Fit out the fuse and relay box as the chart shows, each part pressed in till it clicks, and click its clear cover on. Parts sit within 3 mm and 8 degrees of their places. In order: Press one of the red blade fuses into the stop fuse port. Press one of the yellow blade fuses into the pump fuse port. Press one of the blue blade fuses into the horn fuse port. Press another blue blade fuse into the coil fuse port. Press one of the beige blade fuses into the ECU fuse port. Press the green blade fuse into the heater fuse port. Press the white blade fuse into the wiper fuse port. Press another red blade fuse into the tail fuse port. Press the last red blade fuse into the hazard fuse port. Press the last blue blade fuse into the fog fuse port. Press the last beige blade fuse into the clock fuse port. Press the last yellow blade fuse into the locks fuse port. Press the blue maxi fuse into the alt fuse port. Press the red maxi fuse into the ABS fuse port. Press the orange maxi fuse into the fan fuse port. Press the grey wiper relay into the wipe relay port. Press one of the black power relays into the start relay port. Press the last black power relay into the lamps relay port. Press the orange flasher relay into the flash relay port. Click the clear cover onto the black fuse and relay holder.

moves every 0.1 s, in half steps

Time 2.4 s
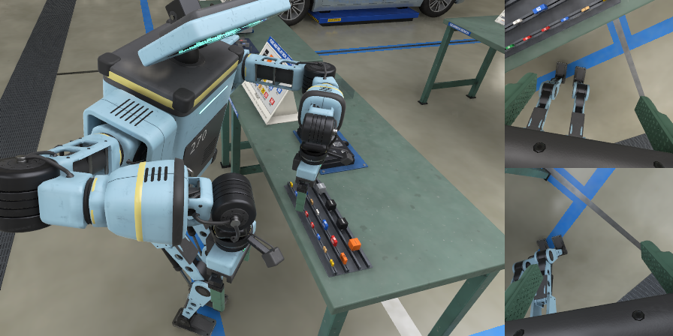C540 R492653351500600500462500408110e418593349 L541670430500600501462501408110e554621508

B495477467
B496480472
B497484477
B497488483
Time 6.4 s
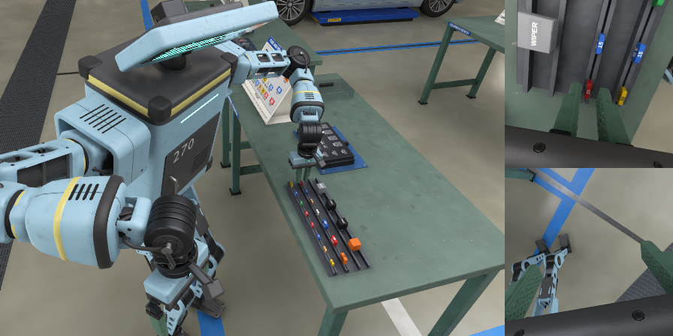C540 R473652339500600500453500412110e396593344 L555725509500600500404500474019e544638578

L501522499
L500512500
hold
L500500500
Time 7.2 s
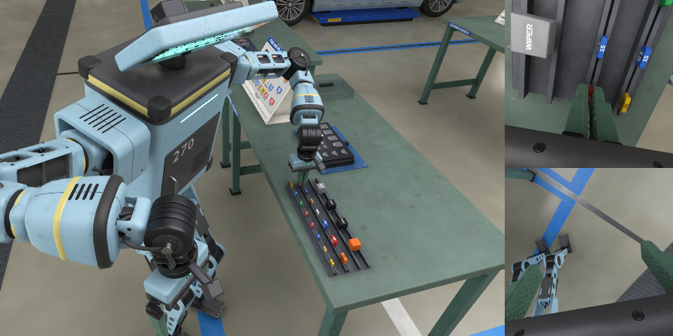C540 R473653339500600500453500412110e396593344 L555728509500600500403500474004e544639577

L500494500
L501470501
L501446507
L506434533
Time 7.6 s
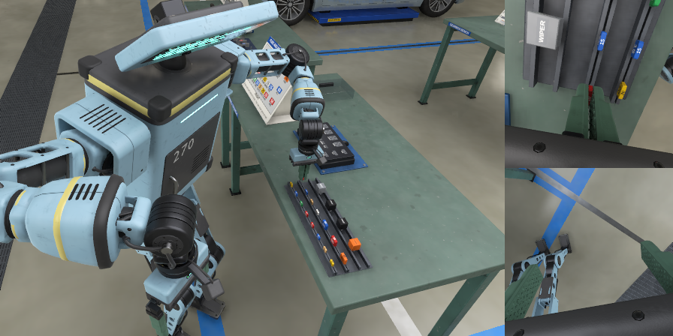C540 R473653339500600500453500412110e396593344 L555719510500600500403500474004e543637579

L511436566
L513458591500498500500
L515482605
L516496610
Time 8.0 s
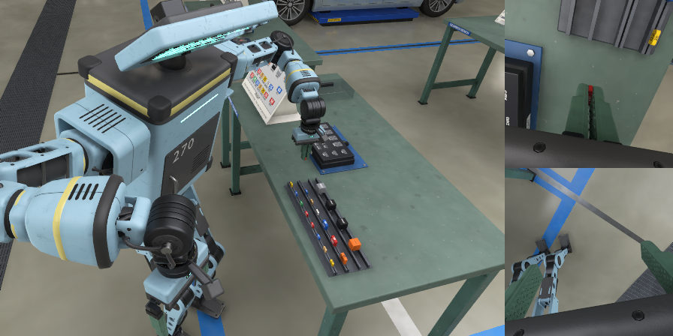C540 R473653339500600500453500412110e396593344 L558712531500600500404500473004e529630594

L516500610
L516500610
L516500610
L516500610501500499500e438492530
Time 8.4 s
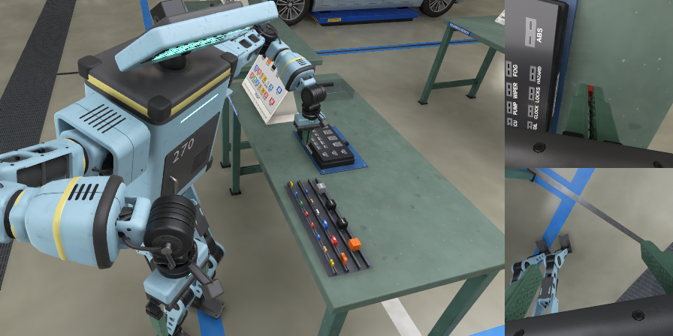C540 R473653339500600500453500412110e396593344 L561712552500600500404499473004e514626604

L516500610
L516500610
L518500611
L516502610
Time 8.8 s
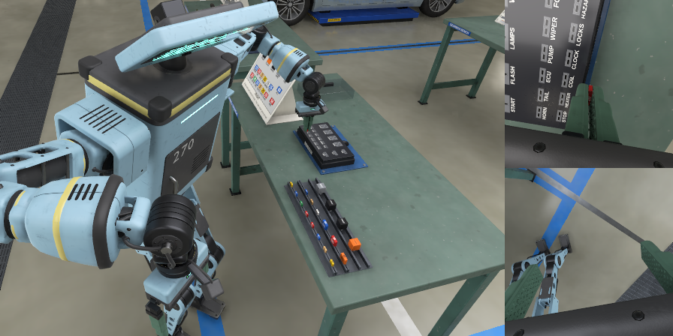C540 R473652339500600500453500412110e396593344 L566712580500600500404500473004e503624608

L515506603501498499500
L512512581e491504502
L508518553
L504512526
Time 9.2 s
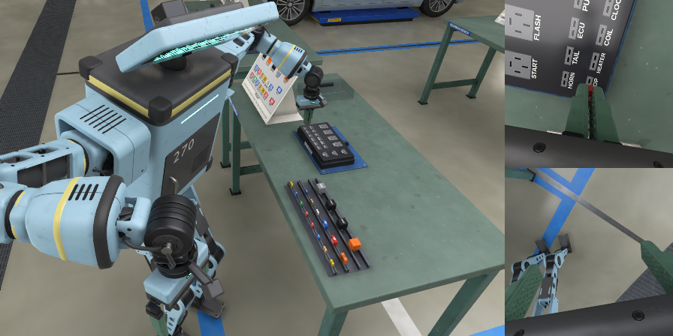C540 R473653339500600500453500412110e396593344 L568715595500600500404500472004e501624609

hold
hold
hold
L500500494
L499502493
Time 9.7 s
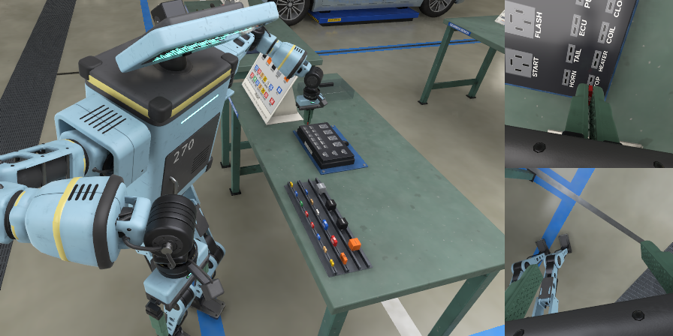C540 R473652339500600500453500412110e396593344 L568715595501600500404501472004e501624609

L499512496
L499522499
L500520500
L500512500
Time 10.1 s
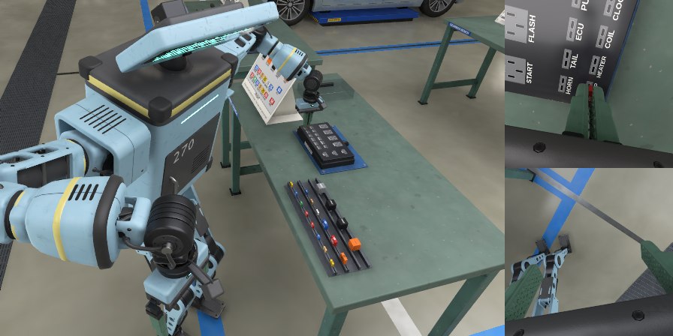C540 R473653339500600500453500412110e396593344 L568718594501600500404501472004e503624608

L500512500
L500516500
L500522500
L500528500
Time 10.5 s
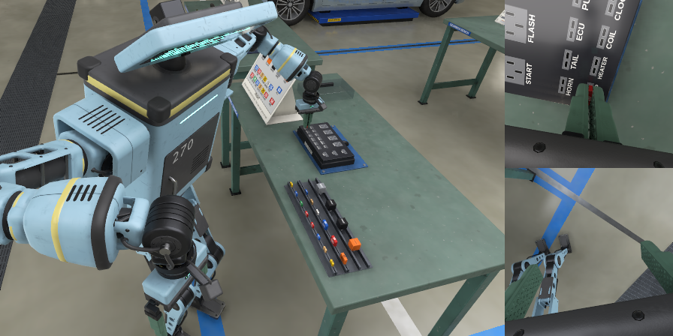C540 R472653339500600500453500412110e396593344 L568719595501600501404501472004e504624608

hold
hold
hold
L500508497
L500500497
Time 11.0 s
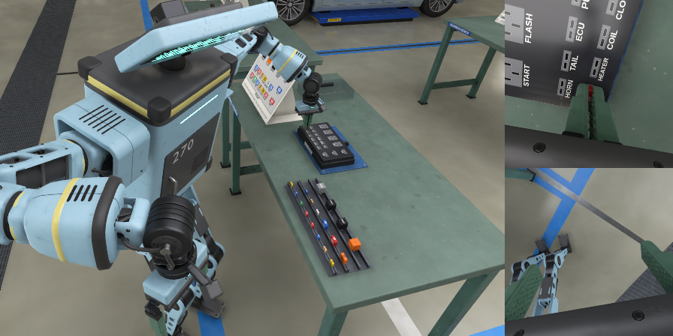C540 R473653339500600500453500412110e396593344 L568720595501600501404501472004e504624608

hold
L500500497499500501512
hold
hold
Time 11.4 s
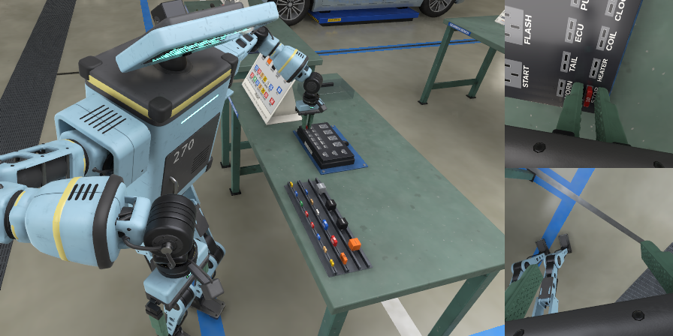C540 R473652339500600500453500412110e396593344 L568720594500600500404500472016e504624608

hold
L500496500
L499478493
L497462481
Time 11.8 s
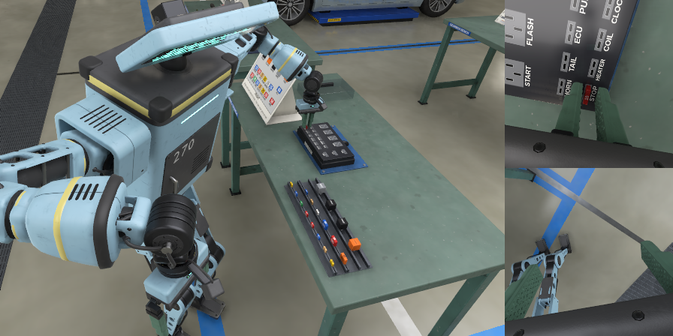C540 R473652339500600500453500412110e396593344 L568717593500600500404500472016e503624608

L488466451
L478480420500500500503e494500503
L475492401e509506498
L475496396e517508495
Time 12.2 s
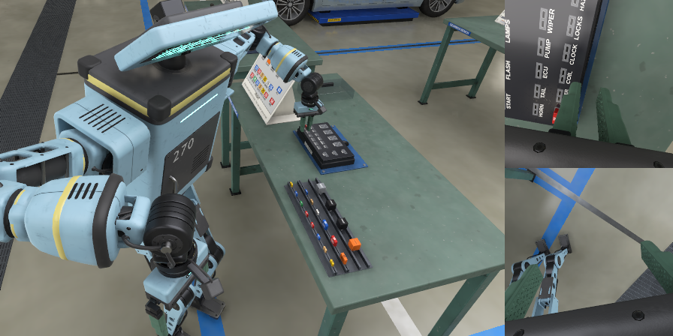C540 R473653339500600500453500412110e396593344 L563713575500600500404500472019e502624609

L474502394
L474500394500502500500
L472500393
L474500394
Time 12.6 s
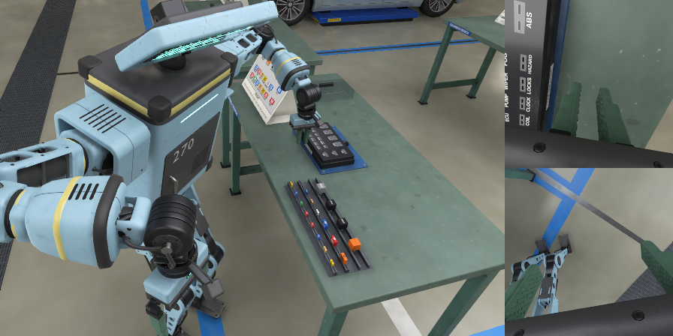C540 R473652339500600500453500412110e396593344 L557713552501600501404501473019e511625606

L472502393499500501500
L472502393
L474506394
L474510394
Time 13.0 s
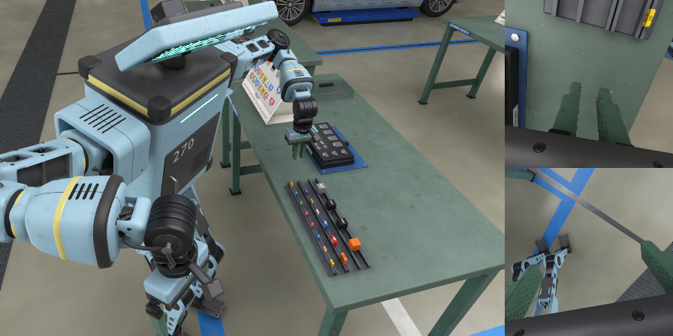C540 R473652339500600500453500412110e396593344 L551714528500600501404500473019e525630597

L474516397499502501500e579524433
L475520401
L480518418
L484514441
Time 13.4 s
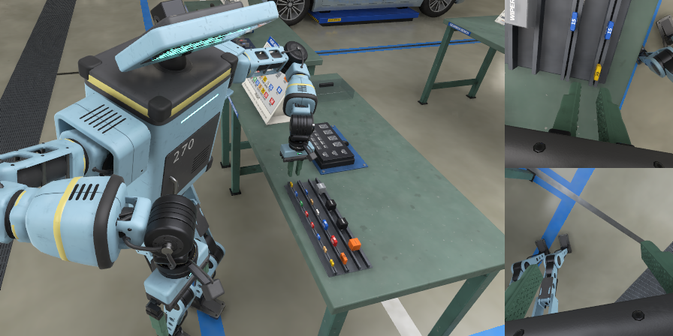C540 R473653339500600500453500412110e396593344 L546718509500600500403500474019e541635582

L491508470
hold
hold
hold
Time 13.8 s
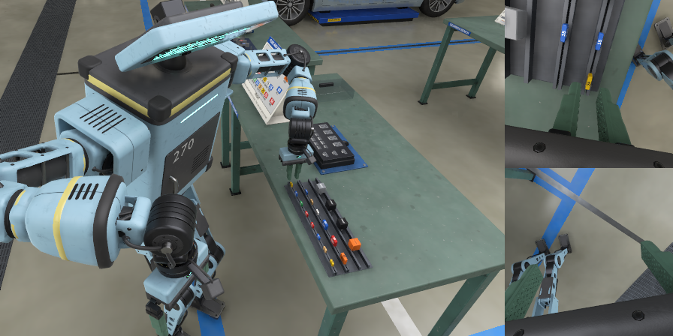C540 R473652339500600500453500412110e396593344 L545718506500600500404500474019e544637578

L500518500
L500536500
L500540500
L500532500
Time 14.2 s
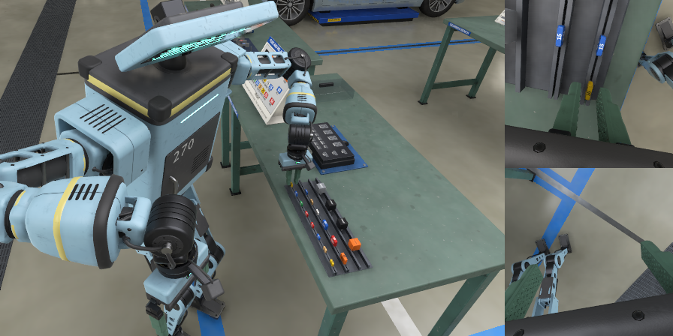C540 R473653339500600500453500412110e396593344 L545725506500600500403500474019e544639577

L499520501
L500512500
hold
hold
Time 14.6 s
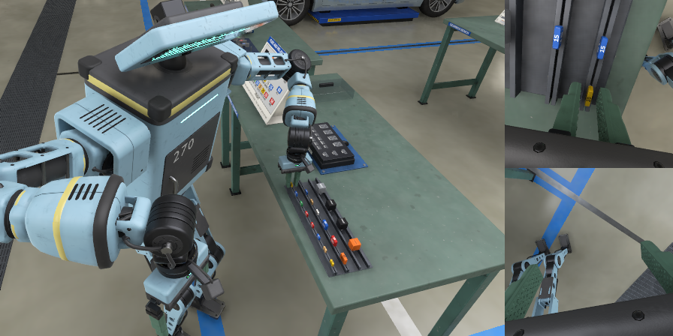C540 R473652339500600500453500412110e396593344 L545728506500600500404500474019e545641576

L500500500500500500481
hold
hold
hold
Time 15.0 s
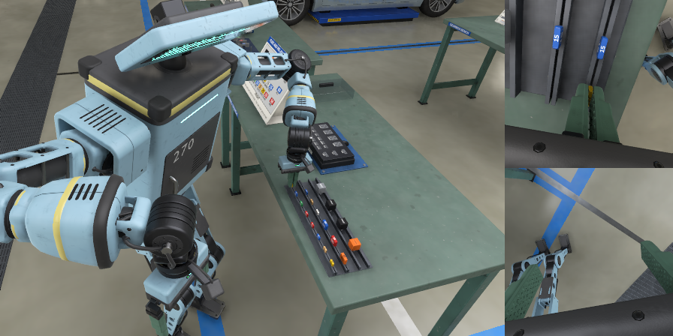C540 R473653339500600500453500412110e396593344 L545728506500600500404500474004e545641576

L500494500
L500474500
L503450506
L513434523
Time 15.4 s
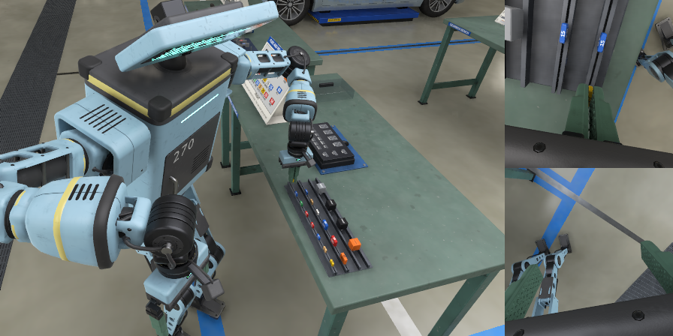C540 R473653339500600500453500412110e396593344 L546720507500600500403500474004e544638578

L525432545
L535452568
L544476584
L548492591
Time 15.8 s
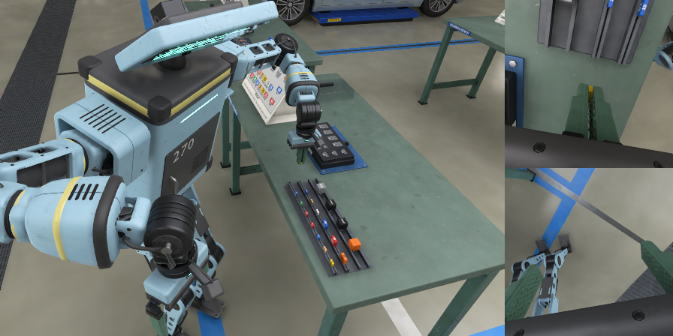C540 R473653339500600500453500412110e396593344 L554711523500600500403499474004e533632591

L547498593501498499500
L547500590
L548500591
L548500591
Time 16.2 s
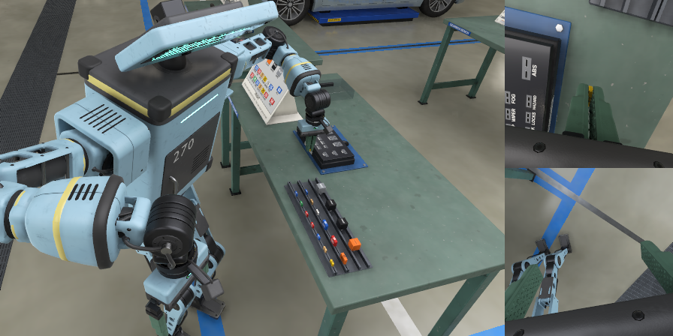C540 R473653339500600500453500412110e396593344 L564711541500600500404500473004e522628599

L548500591
L550500593
L548502591
L546508588501498499500
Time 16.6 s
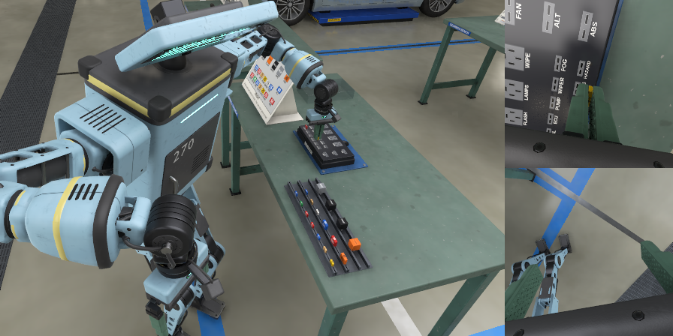C540 R473652339500600500453500412110e396593344 L576711564500600500404500473004e517626602

L543514585
L531524561
L517530533
L508522515
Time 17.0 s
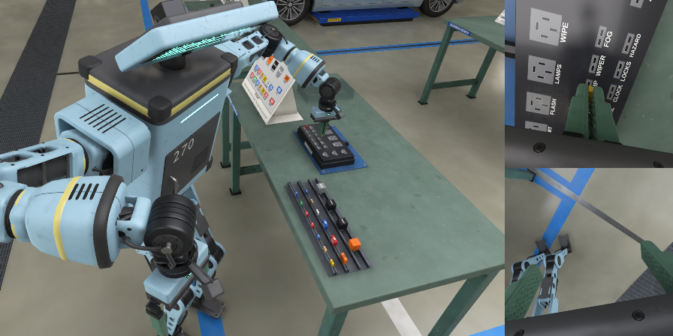C540 R473653339500600500453500412110e396593344 L581716575500600500404500472004e518627602

hold
hold
hold
L499502499
L499506499
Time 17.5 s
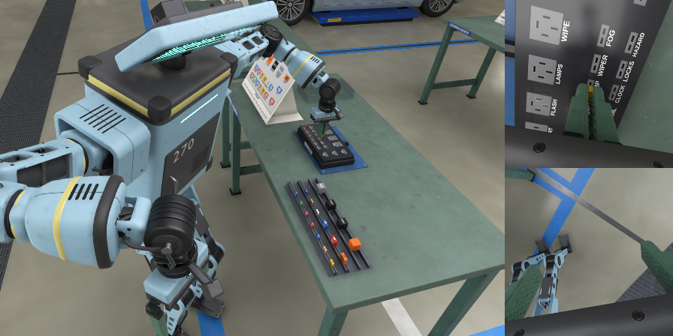C540 R473652339500600500453500412110e396593344 L582717575500600500404501472004e518627602

L499510499
L499510499
L500512500
L500516500
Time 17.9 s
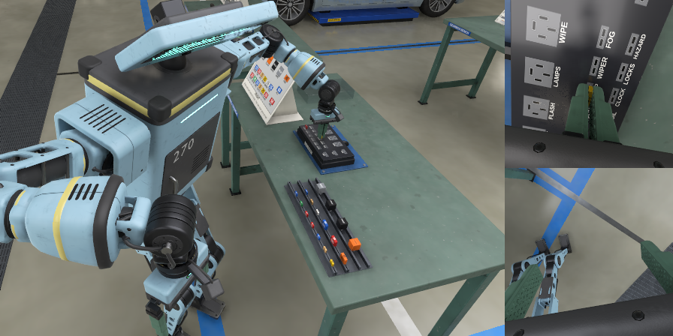C540 R473652339500600500453500412110e396593344 L581719575501600500404501472004e519627601

L500520500
L500526500
L499524499
hold
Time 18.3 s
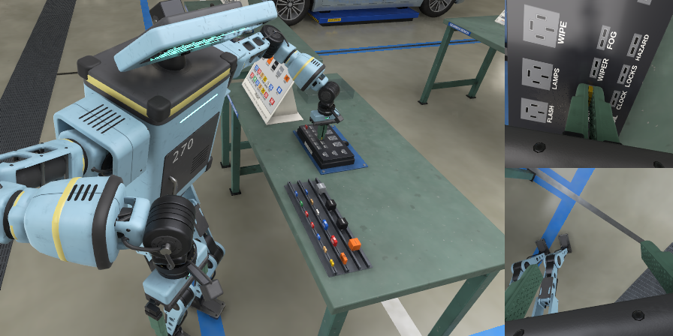C540 R473653339500600500453500412110e396593344 L581720575501600500404501472004e520628601

hold
L499508499
L499500499
hold
L499498499499500501512
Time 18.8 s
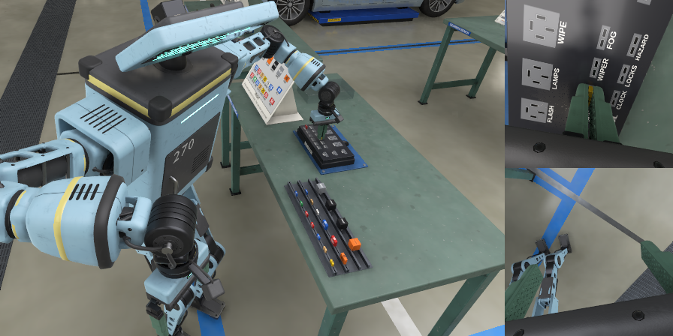C540 R473653339500600500453500412110e396593344 L581720575500600500404501472004e519628601

hold
hold
hold
L501498499
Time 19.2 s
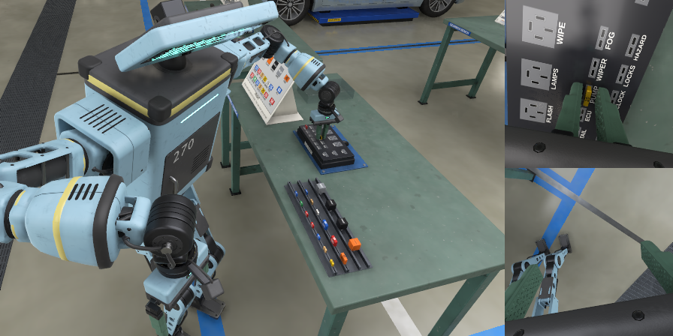C540 R473652339500600500453500412110e396593344 L581720575500600500404500472016e519628601

L500482497
L496464487
L488466460
L479480430500500500503
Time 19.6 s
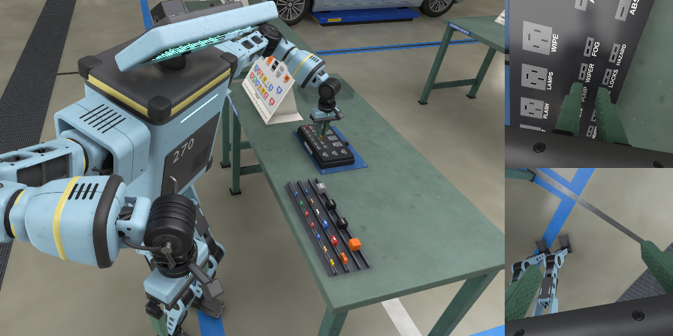C540 R473652339500600500453500412110e396593344 L579714569500600500404500472016e518626602

L476492411
L475498404
L472500404
L472500404499502501500
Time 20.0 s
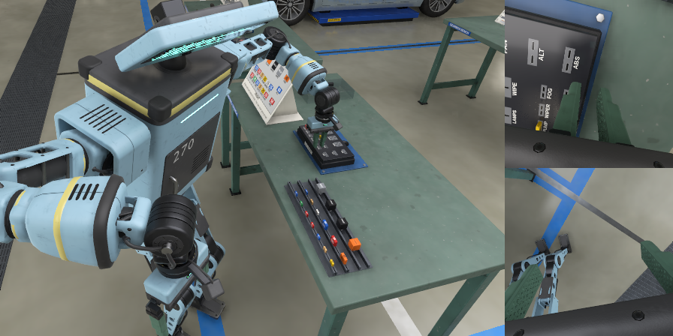C540 R473653339500600500453500412110e396593344 L574713550500600500404500472019e523628599

L472500404
L472500404
L472502404
L473504403e552516453
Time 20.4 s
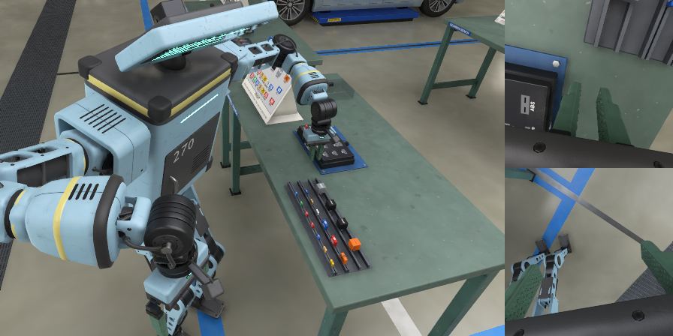C540 R473652339500600500453500412110e396593344 L567713526500600500404500473019e532633592

L473508405500502500500
L473510405
L472518407
L474518410
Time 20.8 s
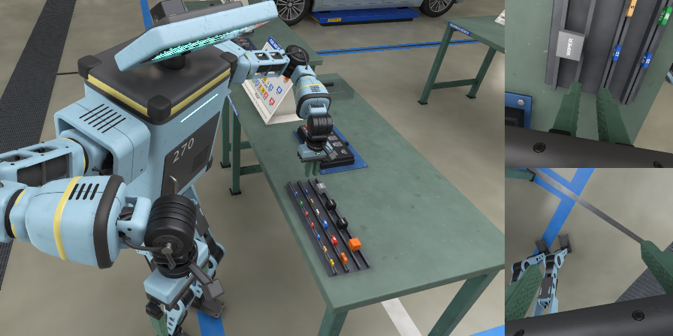C540 R473653339500600500453500412110e396593344 L561716505500600500403500474019e543638579

L479516427
L485512451
L491508476
hold
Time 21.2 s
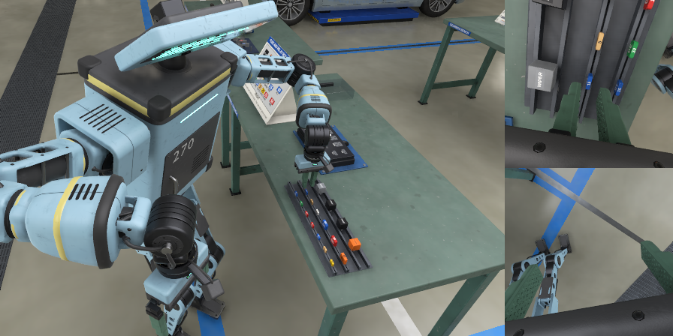C540 R473653339500600500453500412110e396593344 L558718496500600500404500474019e548642569

L500500500
hold
L500504500
L500518500e503500494
L500534500
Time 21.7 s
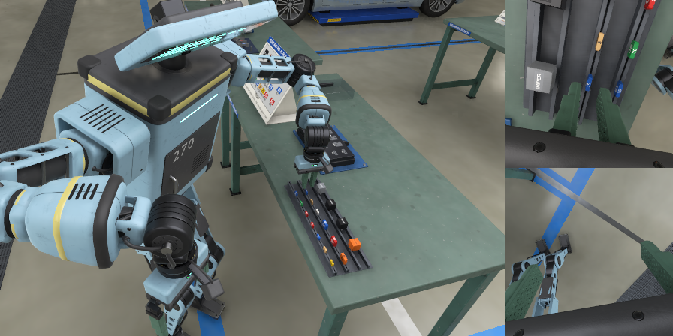C540 R473652339500600500453500412110e396593344 L558720496500600500404500474019e549642569

L500538500
L500534500
L500522500
L500512500
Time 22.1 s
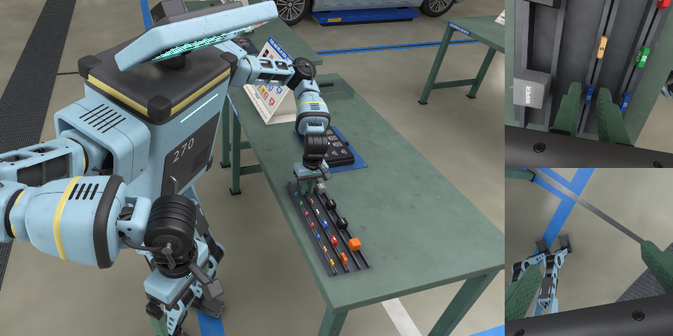C540 R473653339500600500453500412110e396593344 L558727496500600500403500474019e549645567

L500504500
hold
L500500500500500500481
hold
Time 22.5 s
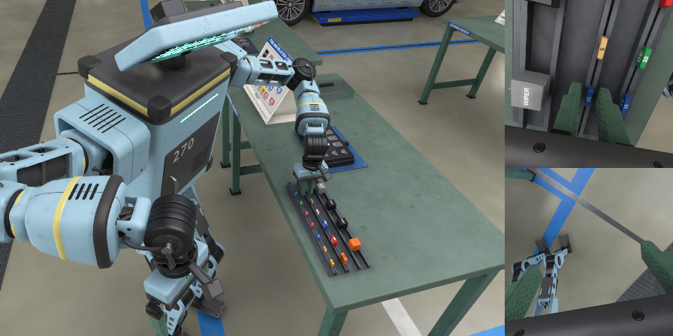C540 R473652339500600500453500412110e396593344 L558728496500600500403500474012e549645567

hold
hold
L500496500
L500474500
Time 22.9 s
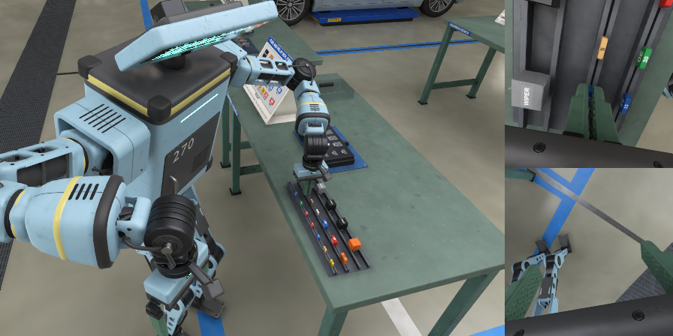C540 R473653339500600500453500412110e396593344 L558727496500600500403500474004e549645567

L500448506
L506434527
L510432553
L512452578
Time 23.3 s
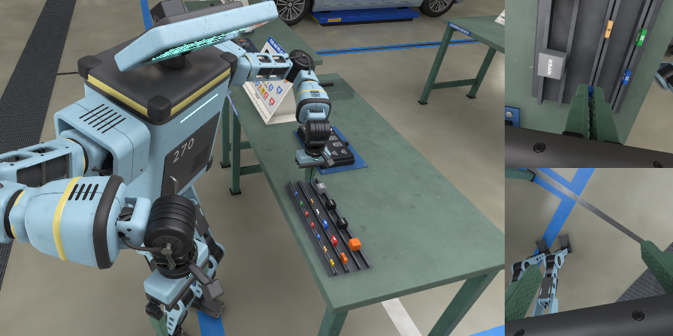C540 R473653339500600500453500412110e396593344 L559714502500600500403500474004e546639575

L514474595
L517492601
L518498603
L519500604501498501500
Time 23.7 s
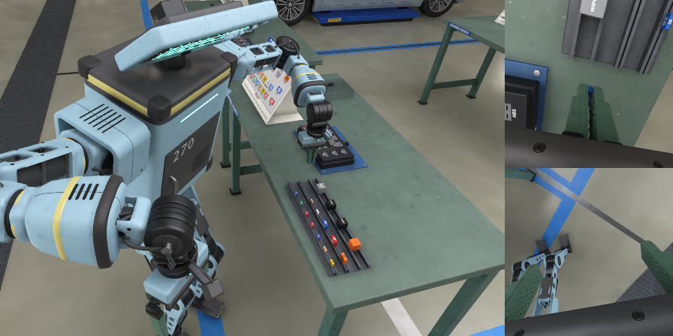C540 R473653339500600500453500412110e396593344 L563711524500600500403500474004e533632591

L518500603
L515502603
L515500603501500499500
L518500603
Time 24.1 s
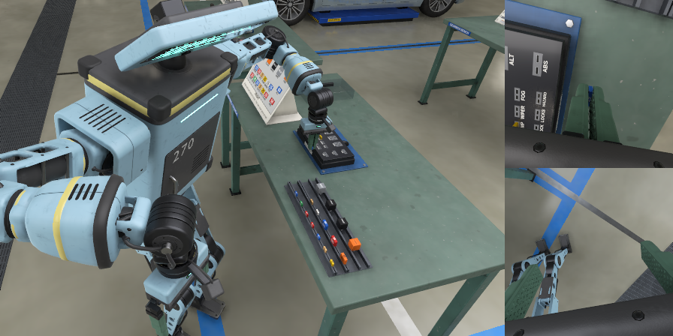C540 R473653339500600500453500412110e396593344 L567711547500600500404500473004e520627600

L518500603e452484528
L517500604500498500500e454490523
L517500604
L518500603
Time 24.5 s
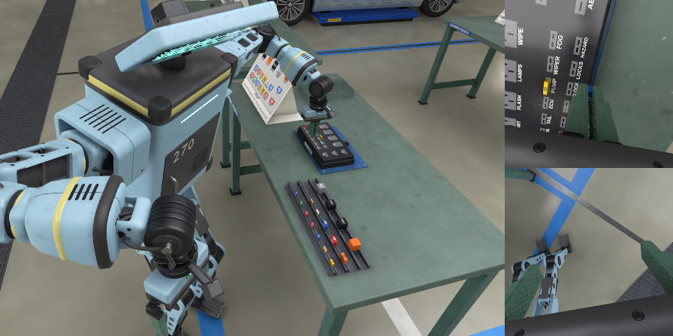C540 R473652339500600500453500412110e396593344 L571711570500600500404500472004e511624605

L517502601
L517506601
L514514595
L511524568
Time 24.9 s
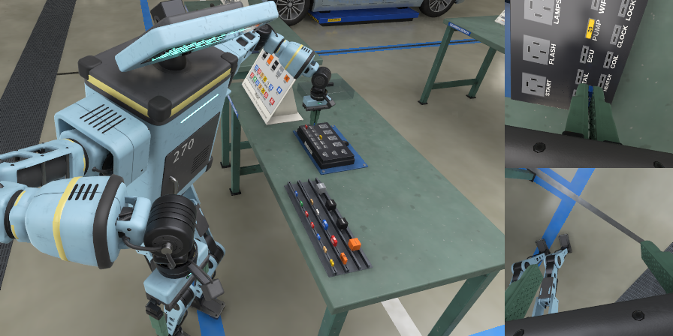C540 R473653339500600500453500412110e396593344 L574712589500600500404499472004e508623607

L505532538
L504522516
hold
L500500500501500499500
